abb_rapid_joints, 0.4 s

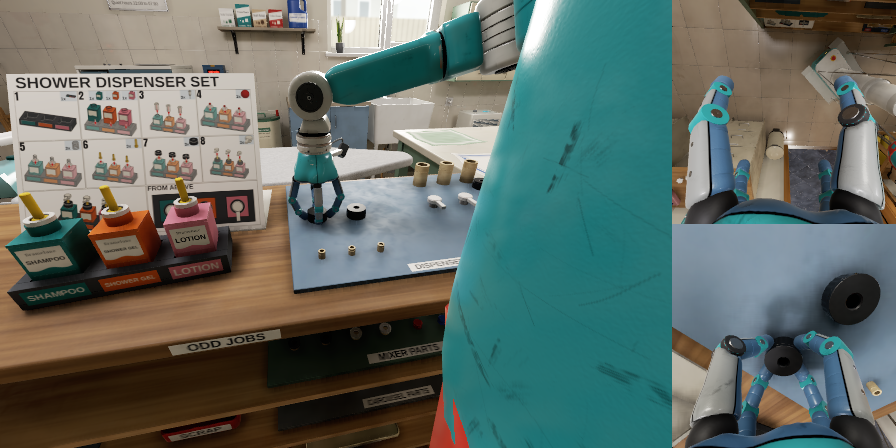R joints 33 75 -50 99 76 -75 -101, 404 -454 25, 0 -1 -100, -65 76 -1, 34, tips 0 -24 123, 24 0 123, 0 23 123, -24 0 124. L joints 80 67 -51 103 -78 108 -34, 436 285 323, 0 0 -100, 0 -100 0, 126, tips 0 73 123, 73 0 123, 0 -73 123, -73 0 123. Torso joints 543. Base. Head -58 31. Camera 124 -76 281, 45 -73 -52, -85 -53 0
T_ROB_R: MoveAbsJ [33.5,75.2,-49.7,99.4,76.5,-74.6,-100.6], vmax, fine, tool0;
T_ROB_R: g_MoveTo 34.0;
T_ROB_R: Set_thumb [0.0,-24.2,123.3];
T_ROB_R: Set_index [23.5,0.0,123.1];
T_ROB_R: Set_middle [0.0,23.2,123.1];
T_ROB_R: Set_ring [-23.7,0.0,123.6];
T_ROB_L: MoveAbsJ [80.2,66.8,-51.1,103.3,-78.3,107.9,-33.5], vmax, fine, tool0;
T_ROB_L: g_MoveTo 126.1;
T_ROB_L: Set_thumb [0.0,72.7,123.1];
T_ROB_L: Set_index [72.8,0.0,123.1];
T_ROB_L: Set_middle [0.0,-72.8,123.1];
T_ROB_L: Set_ring [-72.8,0.0,123.1];
Set_torso [543.2];
Set_base [0.0,0.0,0.0];
Set_head [-58.0,31.0];

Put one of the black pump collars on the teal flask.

T_ROB_R: MoveAbsJ [35.3,78.7,-47.5,102.7,80.0,-77.9,-99.9], vmax, fine, tool0;
T_ROB_R: g_MoveTo 19.0;
T_ROB_R: Set_thumb [0.0,-13.8,118.8];
T_ROB_R: Set_index [8.8,0.0,116.9];
T_ROB_R: Set_middle [0.0,8.7,117.0];
T_ROB_R: Set_ring [-7.3,0.0,116.1];
